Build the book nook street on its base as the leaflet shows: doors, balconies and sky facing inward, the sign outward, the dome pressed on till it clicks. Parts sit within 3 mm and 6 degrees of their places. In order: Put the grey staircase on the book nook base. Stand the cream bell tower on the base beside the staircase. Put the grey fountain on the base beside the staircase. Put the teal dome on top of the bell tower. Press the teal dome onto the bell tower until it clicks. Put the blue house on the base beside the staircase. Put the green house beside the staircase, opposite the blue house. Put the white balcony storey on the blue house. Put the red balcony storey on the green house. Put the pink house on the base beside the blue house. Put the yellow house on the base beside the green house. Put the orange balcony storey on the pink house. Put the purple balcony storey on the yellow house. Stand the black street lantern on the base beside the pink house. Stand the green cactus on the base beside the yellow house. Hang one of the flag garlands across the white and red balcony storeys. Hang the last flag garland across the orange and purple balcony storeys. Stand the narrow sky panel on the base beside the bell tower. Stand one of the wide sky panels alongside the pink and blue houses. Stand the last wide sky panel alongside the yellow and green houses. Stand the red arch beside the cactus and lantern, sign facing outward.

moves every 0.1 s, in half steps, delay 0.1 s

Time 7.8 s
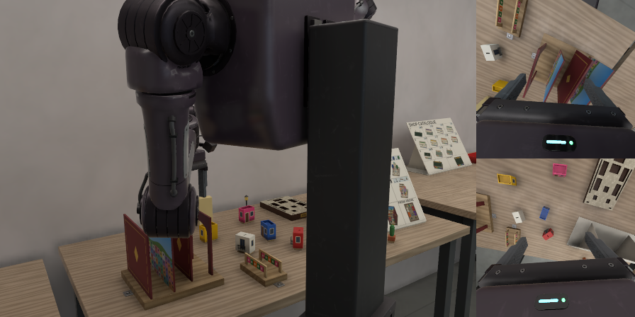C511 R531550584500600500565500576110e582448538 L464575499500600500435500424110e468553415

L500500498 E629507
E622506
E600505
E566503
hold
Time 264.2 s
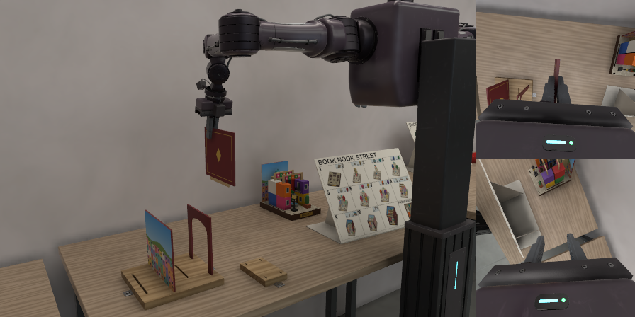C511 R629527668470595494480500598042e715462635 L479543576486597522585501552005e500472489

L575498599e466502608
L577496600e473498615
Re496498502 L577498600e483484621
L577498600502500501500e495462624
L575496599e507450625
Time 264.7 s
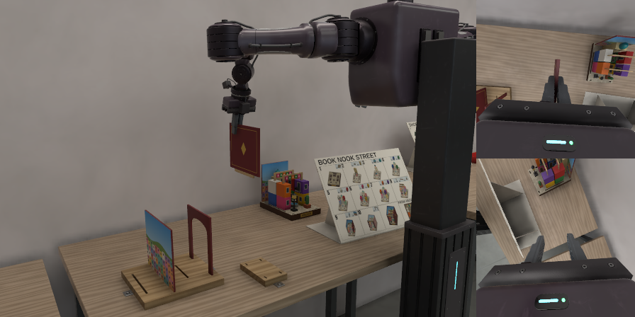C511 R629527668470595494480500598042e715462635 L499544604487596523586500552005e492472517

L576496597e520448623
L574498596e533458624
L573500595502502501500e542478618
L570504591
L564508582
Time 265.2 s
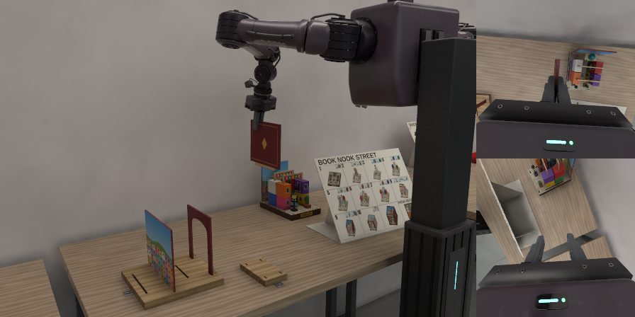C511 R630527668469595494480500598042e715462635 L520544632486596523586500551005e499461551

L547516560
L531528538
L514548516
L503564502
L499572494
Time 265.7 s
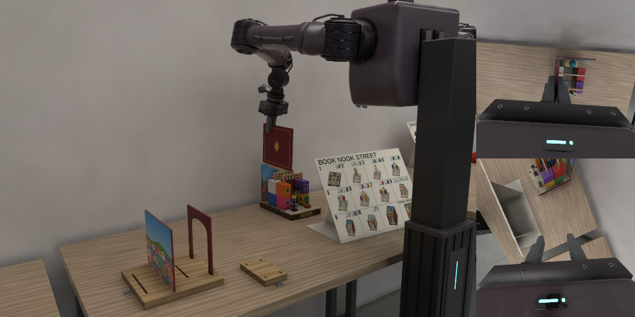C511 R630527668469595494480500598042e715462635 L531551648486596524586500551005e508465568

L499570494
L500562496
L501550498
L499544497
L499542494
